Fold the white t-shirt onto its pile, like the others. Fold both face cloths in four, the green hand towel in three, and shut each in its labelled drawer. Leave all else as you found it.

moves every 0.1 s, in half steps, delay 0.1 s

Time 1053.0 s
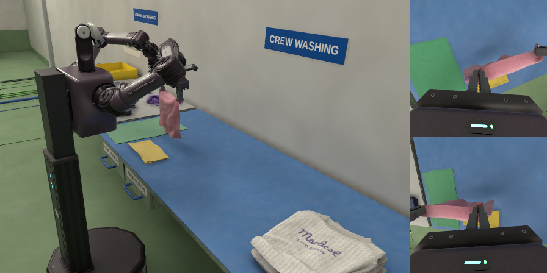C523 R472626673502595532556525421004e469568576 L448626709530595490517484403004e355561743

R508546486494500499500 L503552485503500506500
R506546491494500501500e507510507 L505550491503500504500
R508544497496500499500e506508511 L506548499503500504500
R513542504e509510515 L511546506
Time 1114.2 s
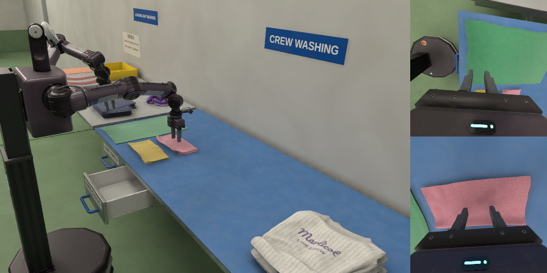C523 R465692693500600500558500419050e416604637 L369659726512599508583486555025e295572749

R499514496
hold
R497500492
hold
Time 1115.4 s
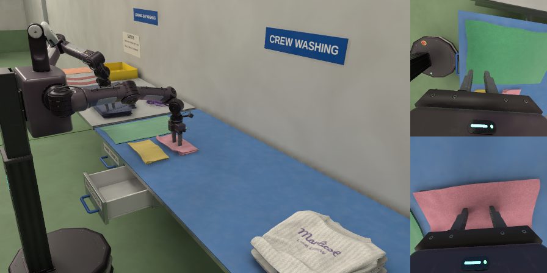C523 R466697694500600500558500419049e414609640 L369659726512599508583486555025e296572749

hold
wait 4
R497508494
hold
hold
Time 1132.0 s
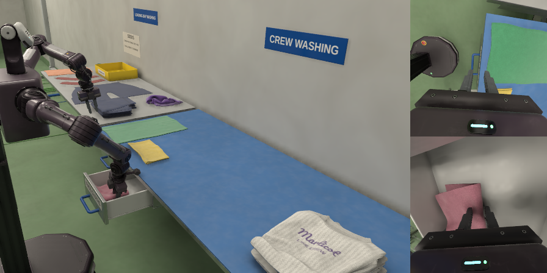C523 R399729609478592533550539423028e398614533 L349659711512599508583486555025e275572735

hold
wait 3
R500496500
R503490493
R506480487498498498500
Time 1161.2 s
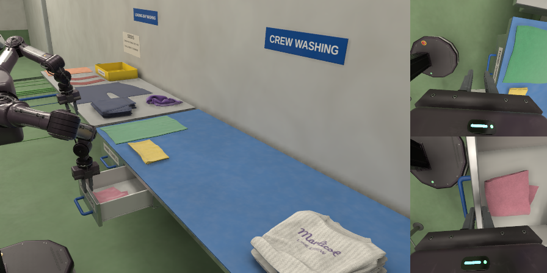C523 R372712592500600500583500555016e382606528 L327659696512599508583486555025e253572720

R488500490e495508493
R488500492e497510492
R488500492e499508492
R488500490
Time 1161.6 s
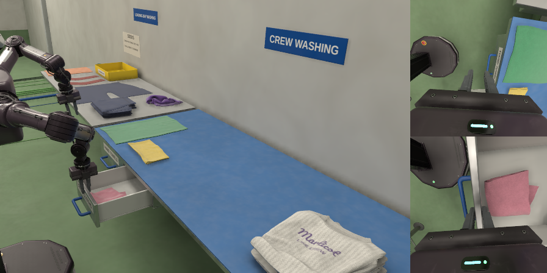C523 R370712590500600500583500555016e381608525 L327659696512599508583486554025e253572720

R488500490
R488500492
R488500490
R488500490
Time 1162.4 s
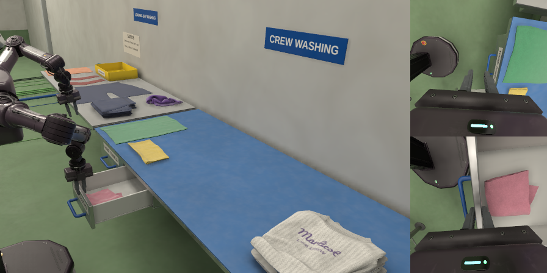C523 R365712587500600500583500555016e379609522 L327659696512599508583486555025e253572720

R488500490
R488500492
R488500490
R488500490
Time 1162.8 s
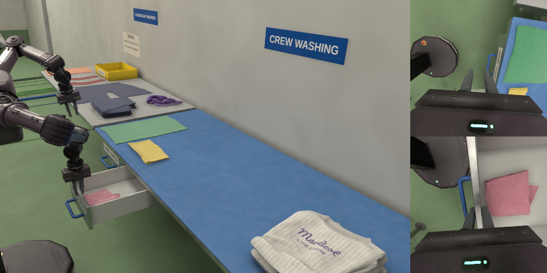C523 R364712586500600500583500555016e379609522 L327659696512599508583486555025e253572720

R488500490
R488500490
R488500490
R488500490
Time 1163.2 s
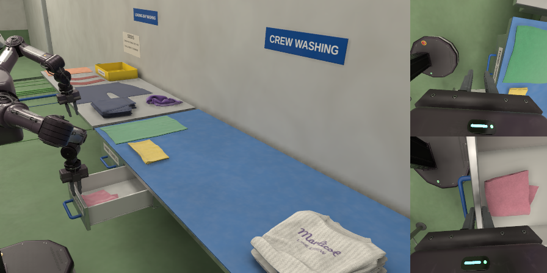C523 R361712585500600500583500555016e378609520 L327659696512599508583486555025e253572720

R488500490
R488500490
R490500490
R490500492
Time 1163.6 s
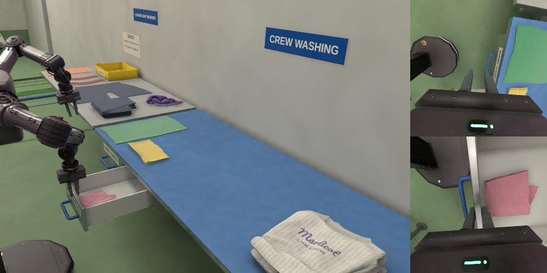C523 R359712583500600500583500555016e377610519 L327659696512599508583486555025e253572720

R490500490
R488500490
R488500490
R488500490e495508495
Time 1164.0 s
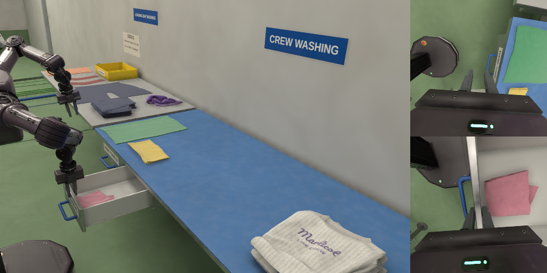C523 R357712582500600500583500555016e376610518 L327659696512599508583486555025e253572720

R490500490
R488500490
R490500490
R490500490
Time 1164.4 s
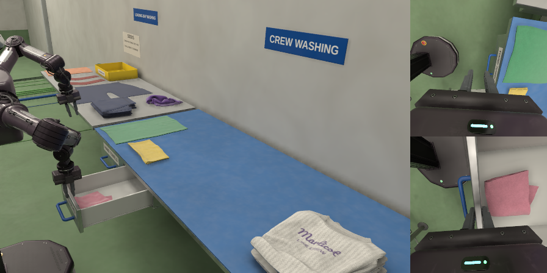C523 R355712580500600500583500555016e375611516 L327659696512599508583486555025e253572720

R490500490
R488500490
R490500490
R490500490
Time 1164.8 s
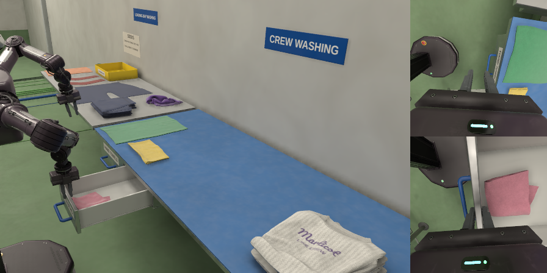C523 R353712579500600500583500555016e374611515 L327659696512599508583486555025e253572720

R490500490
R488500488
R488500488
R490500490
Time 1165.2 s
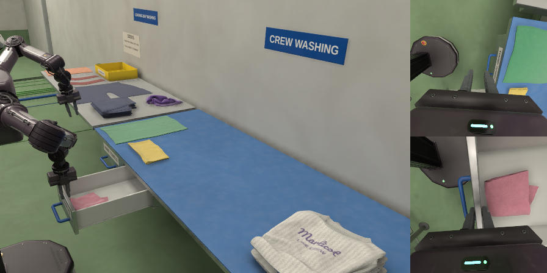C523 R351712578500600501583500555016e373611514 L327659696512599508583486555025e253572720

R490500490
R490500490
R488500488500498498500
R490500488
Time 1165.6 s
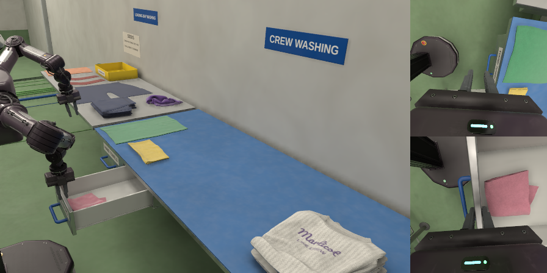C523 R349712577500600501583500555016e372611512 L327659696512599508583486555025e253572720

R490502490
R490502490
R490502490
hold
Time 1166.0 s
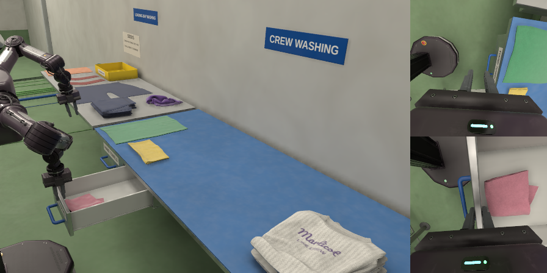C523 R347712575500600501583500555016e370612511 L327659696512599508583486555025e253572720

R497502494
hold
hold
R500500498500500500500
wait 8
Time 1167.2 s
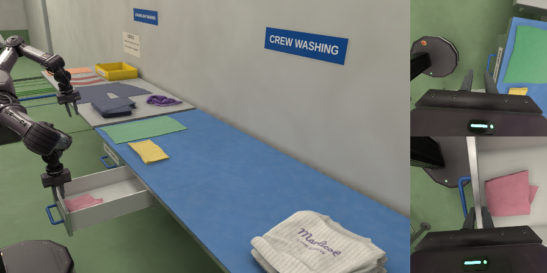C523 R346712575500600501584500555016e370612511 L327659696512599508583486555025e253572720

R498500498500500500524
hold
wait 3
R500498500
hold
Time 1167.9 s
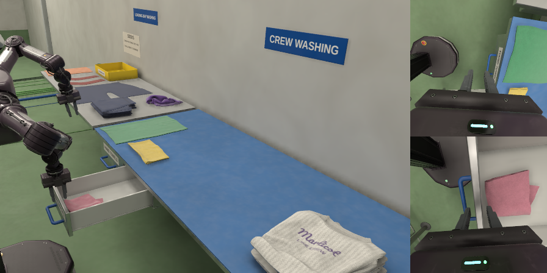C523 R346712574499600500584500555040e370612511 L327659696512599508583486554025e253572720

hold
hold
hold
R501494496502498502500
R505486491505498507500
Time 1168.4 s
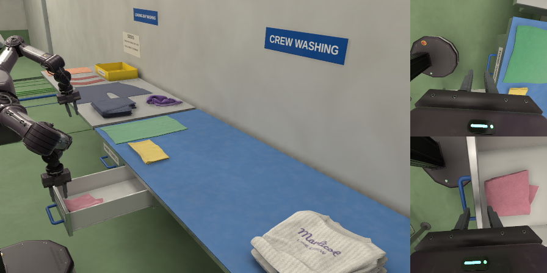C523 R347712575499600501583500555040e370612511 L327659696512599508583486555025e253572720

R506478489511498514500
R505472491516498520500
R505474503513498518500
R509480517508498511500
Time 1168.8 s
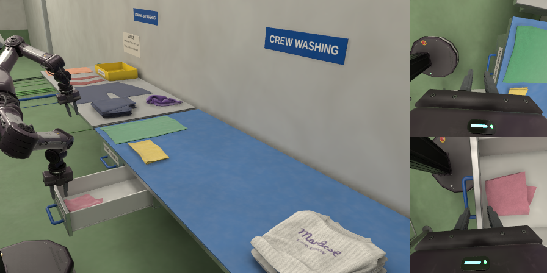C523 R348706573486598511582505557040e356609498 L326658695512599508583486554025e253572720

R514486536502494500500
R518492558496492491500
R520500568494492487500
R517512564492494487500
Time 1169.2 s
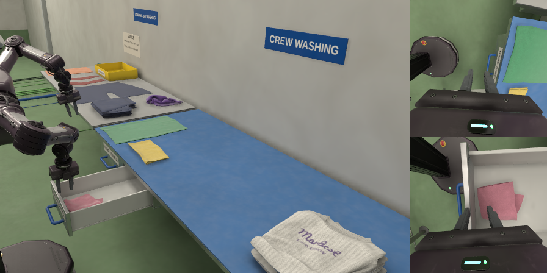C523 R353705584490599508579503561040e371610511 L327659696511599508583486555025e253572720

R512524557490494488500
R509536551492492487500e562510611
R508546543494494489500e542514600
R508552535495496493500
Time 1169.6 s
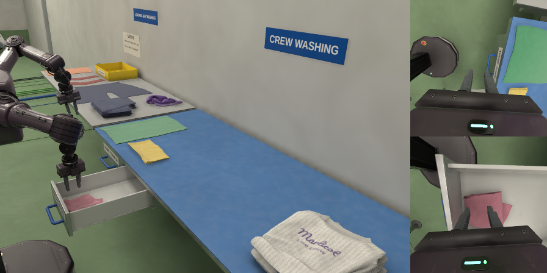C523 R356713596499600501576500565040e385612535 L327659696512599508583486554025e253572720

R506548523497496496500
R504538511500498498500
R503522504
R500508500
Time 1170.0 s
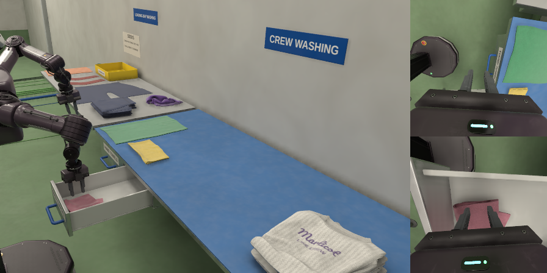C523 R357721600500600499575500566040e387616542 L327659696512599508583486554025e253572720

hold
hold
hold
R500506502
R501514506
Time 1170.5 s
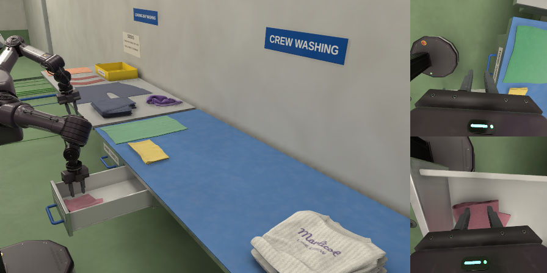C523 R357722600500600500575500566040e387617542 L327659696512599508583486555025e253572720

R501522508500502500500
R502526510
R501522506
R501514504
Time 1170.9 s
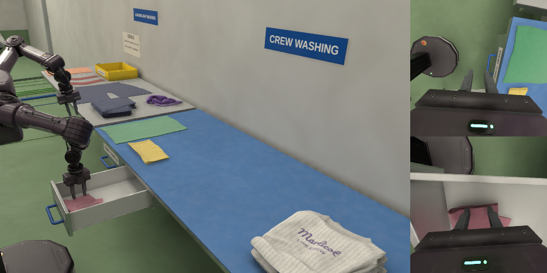C523 R357727602500600500576500565040e387619545 L327659696512599508583486555025e253572720

R500506502
hold
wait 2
R498502500
R498504500
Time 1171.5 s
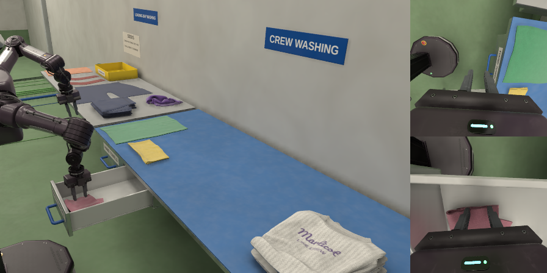C523 R358728602500600500576500565040e387620546 L327659696512599508583486554025e253572720

hold
hold
R500502498
R500504498
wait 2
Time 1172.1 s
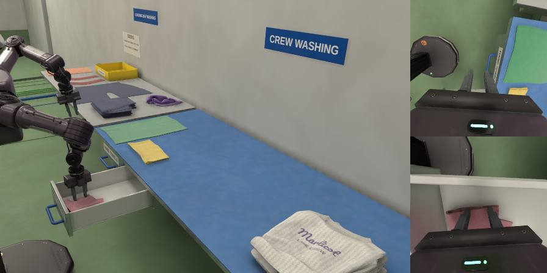C523 R358729602500600500576500565040e387621546 L327659696512599508583486555025e253572720

hold
R498504500
hold
R500504498
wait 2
R500504498502502500490
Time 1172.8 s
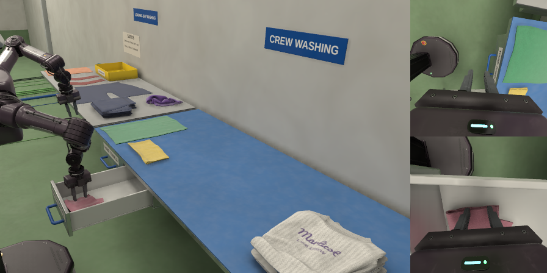C523 R358729602500600499576500565040e387621546 L327659696512599508583486555025e253572720

R500504498502502500490
R498504498500500500490
R498504500500500500490
R500502500500500500490
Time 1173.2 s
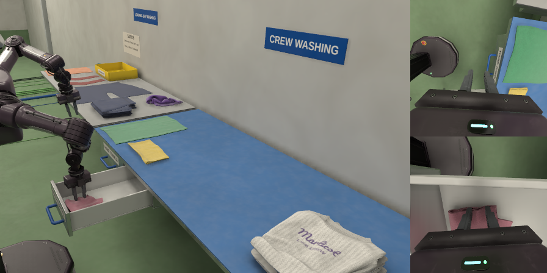C523 R358729602500600500576500565030e387621546 L327659696512599508583486555025e253572720

R500502498500500500490
R500504498502500500490
R500504498502500500490
R500504498500500500490
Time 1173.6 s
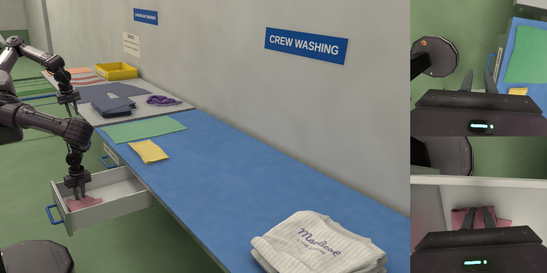C523 R358729602500600500576500565014e387621545 L327659696512599508583486555025e253572720

R500504500500500500494
R500504500500500498494
hold
R500502498
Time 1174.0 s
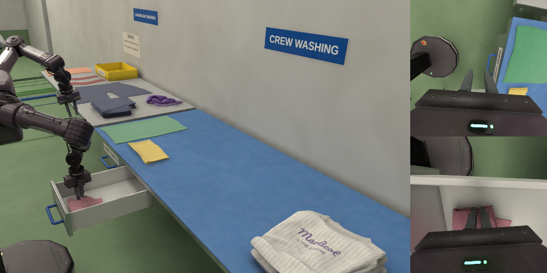C523 R358729602501600499576500565008e387621546 L327659696512599508583486555025e253572720

hold
R500504498
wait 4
R500502498
hold
hold
R500504498
hold
hold
R501494496505502503500
R503484493509502506500
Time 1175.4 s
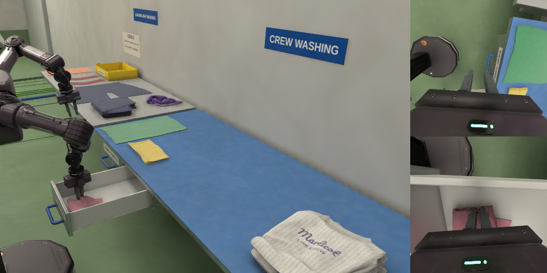C523 R358729602500600501576500565008e386620544 L327659696512599508583486555025e253572720

R506474489514502510500
R508466486516502511500
R508462488516502511500
R510464488518502511500
